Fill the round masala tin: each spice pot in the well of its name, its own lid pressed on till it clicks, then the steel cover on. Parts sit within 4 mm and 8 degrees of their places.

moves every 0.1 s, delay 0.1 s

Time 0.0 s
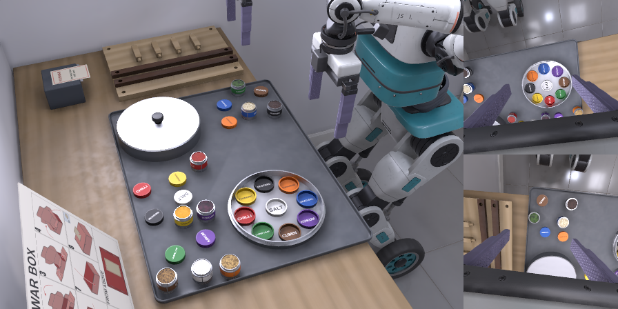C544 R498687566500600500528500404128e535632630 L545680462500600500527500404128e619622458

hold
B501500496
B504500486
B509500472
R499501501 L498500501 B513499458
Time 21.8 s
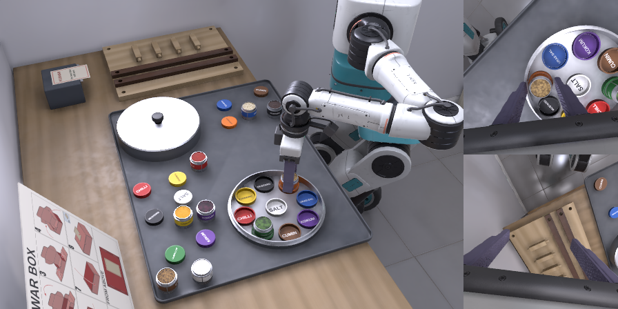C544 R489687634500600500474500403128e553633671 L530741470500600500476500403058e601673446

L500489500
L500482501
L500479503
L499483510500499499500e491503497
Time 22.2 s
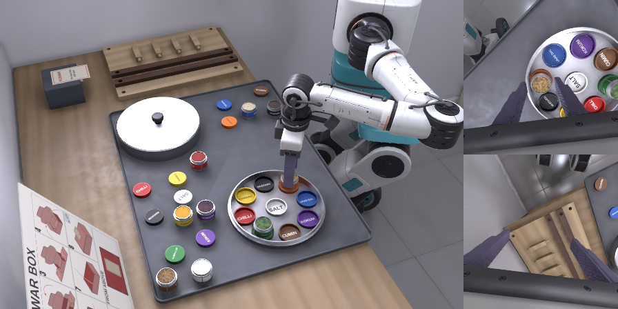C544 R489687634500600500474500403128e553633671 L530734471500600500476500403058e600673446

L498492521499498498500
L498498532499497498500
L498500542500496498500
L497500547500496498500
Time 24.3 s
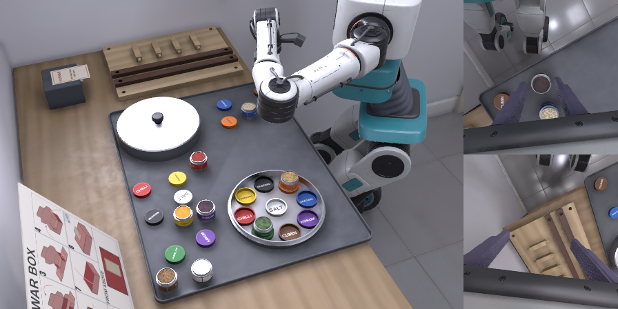C544 R489687634500600500474500403128e553633671 L526734545514599499496500400058e518675471

L500517499
L500515500
L500510500500500500460
L500506500500500500460
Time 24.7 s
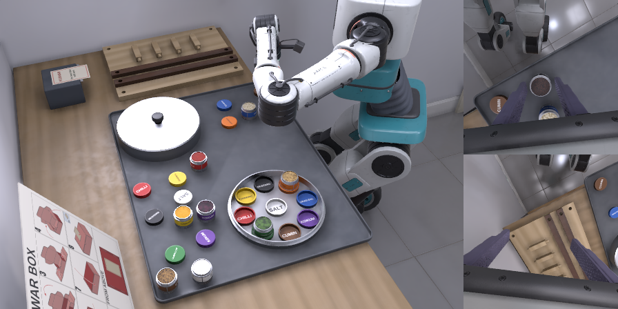C544 R488687634500600500474500403128e553633671 L526740545514599499496500400058e519678471

L500502500500500500460
hold
L500500500
L500500500500500500460
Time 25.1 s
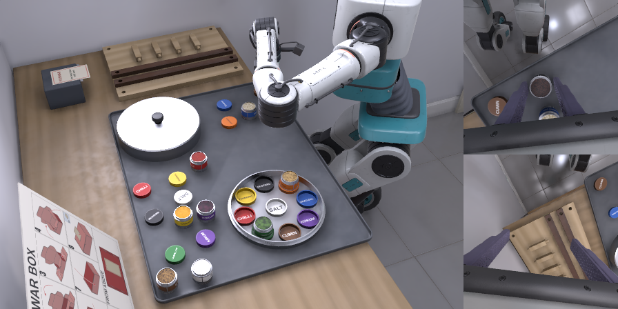C544 R489687634500600500474500403128e553633671 L526741545514599499496500400045e519678471

L500500500500500500490
L500500500500500500490
L500500500500500500490
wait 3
L500492500
L500484499
L499476494
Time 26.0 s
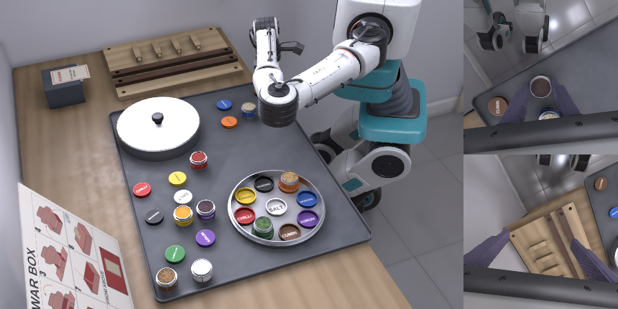C544 R488687634500600500474500403128e553633671 L526739545514599500496500400045e519677470

L498471487
L496474473
L494482460
L493491452
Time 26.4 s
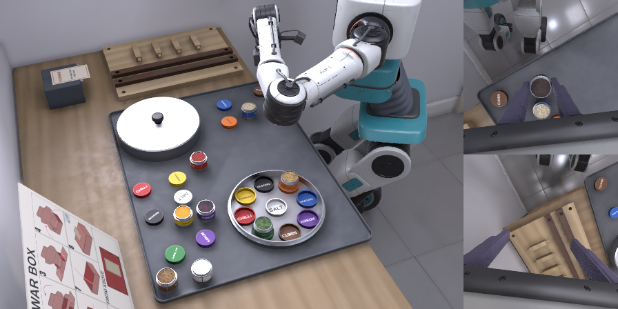C544 R488688634500600500474500403128e553633671 L524727536514599500496500400045e528673461

L493497449
L493500448
L492501448
L491500448
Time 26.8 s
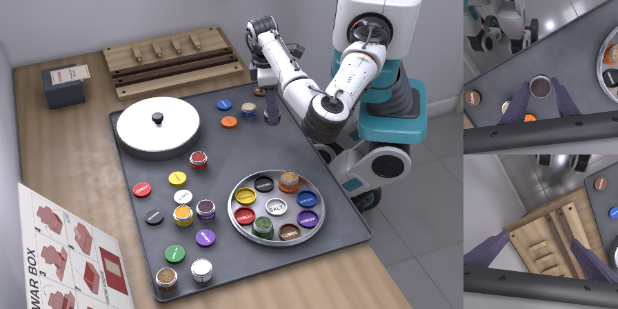C544 R489687634500600500474500403128e553633671 L520726511514599500496501400045e550673448

L492500447
L492500447
L492500448e530501494
Re501498499 L492503450e525503496
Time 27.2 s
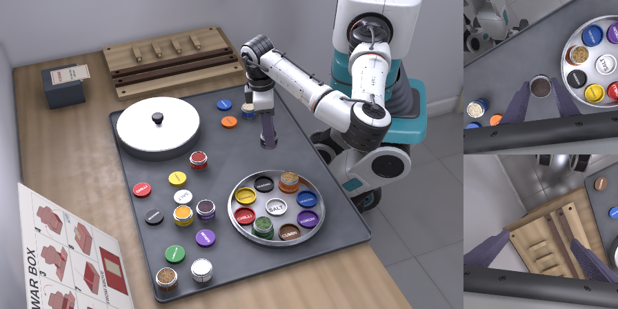C544 R489687634500600500474500403128e553633671 L517726490514599500496501400045e567672443

L493505455e520502497
L494505467499500501500
L496505480
L498503491
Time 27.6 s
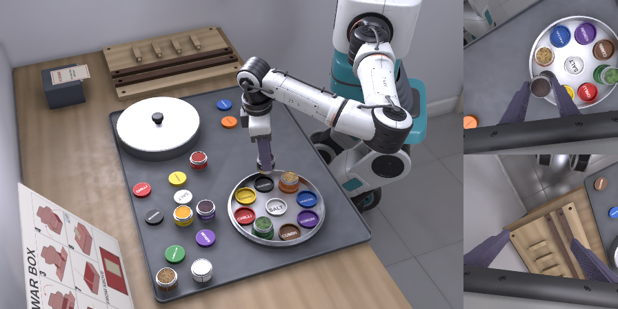C544 R488687634500600500475500403128e553632671 L514728473514599500497501400045e573672443

hold
hold
hold
hold
L500510501
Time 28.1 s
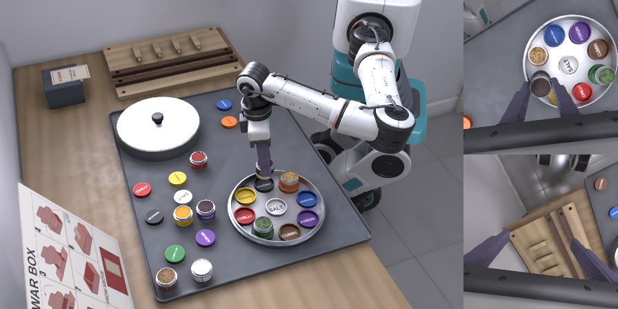C544 R488687634500600500474500403128e553632671 L514728471514599499496500400045e573672443

L500519501
L500520500
L500516500
L500512500
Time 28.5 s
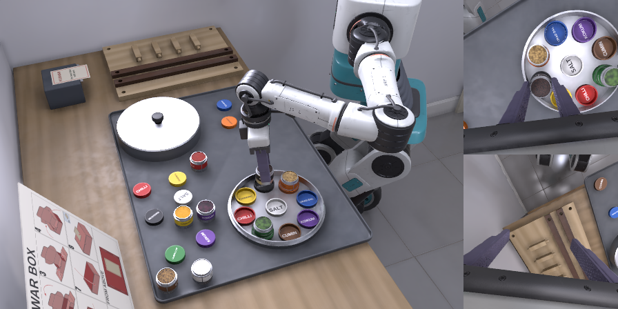C544 R488687634500600500474500403128e553632671 L514736471514599499496500400045e574672443

L500509500
L500507500
L500506500
hold
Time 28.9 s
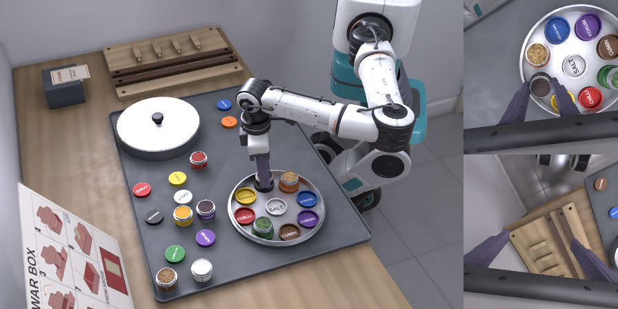C544 R488687634500600500474500403128e553632671 L514740471514599500496500400045e574672443

L500502500
hold
hold
L500502500500500500513
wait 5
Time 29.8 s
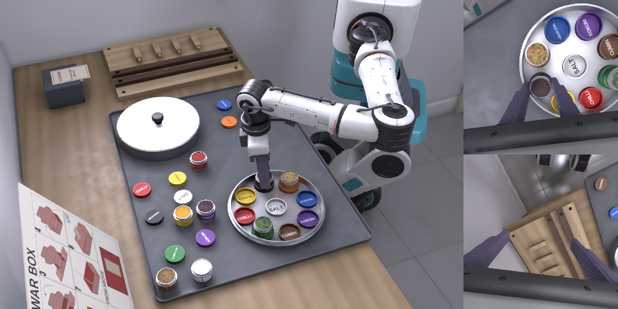C544 R489688634500600500474500403128e553632671 L514740471514599500496500400052e574672443

hold
hold
L500496500
L500489500
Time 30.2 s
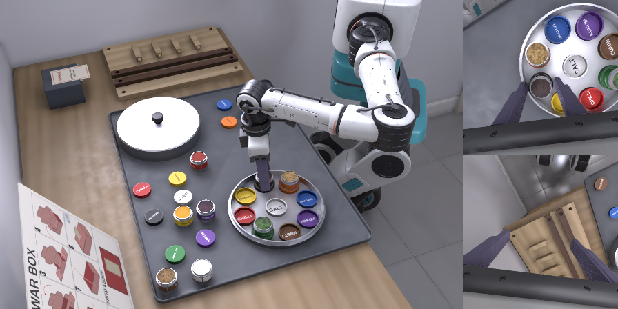C544 R488687634500600500474500403128e553632671 L514739471514599500496500400058e574672443

L499483500
L497480501
L490484504500500501500
L478493509500500502500
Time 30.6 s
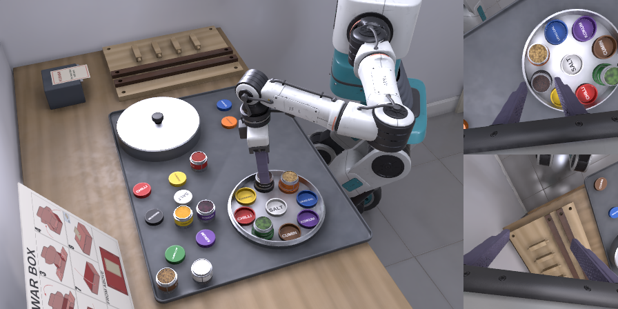C544 R489687634500600500474500403128e553632671 L512732472513599500496500400058e572672443

L466499515500500503500
L457501518500500504500
L452501520500500504500
L450500521500500504500
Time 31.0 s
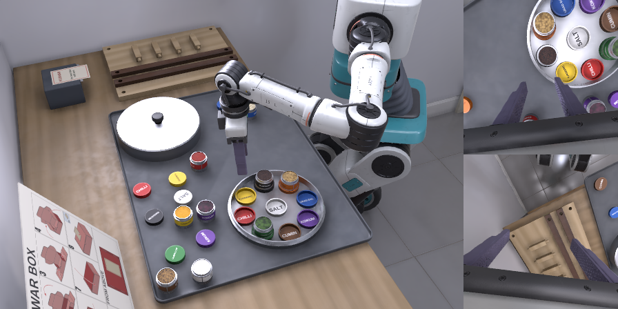C544 R489687634500600500474500403128e553632671 L494732480508600500497500400058e555673446

L451501521500500505500
L454504520500500505500e463501516
L462505516500500504500e472500514
L474505510500500504500e483501509
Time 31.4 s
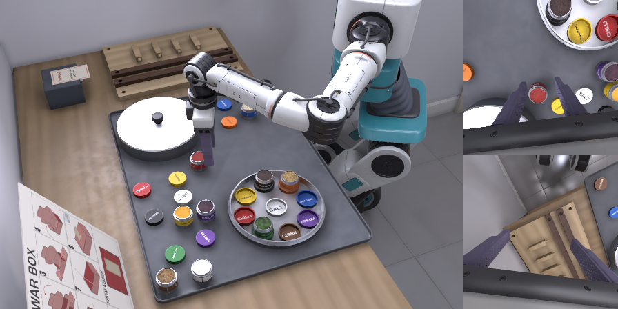C544 R488688634500600500474500403128e553632671 L473734489502600500497500400058e538674454

L486505505e492501504
L494502502
hold
hold
